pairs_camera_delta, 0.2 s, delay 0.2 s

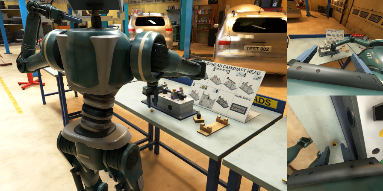R 53 57 1305, 1 94 34, 88 -17 45, 35. L -329 -380 1094, 94 23 26, 17 34 -92, 110. Base. Camera 554, -1 -94 -35

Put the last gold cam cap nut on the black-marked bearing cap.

R: position x=-3 y=+24 z=+10 rotation rx=+0.1 ry=+0.5 rz=+0.2 | L: position x=+0 y=+0 z=+0
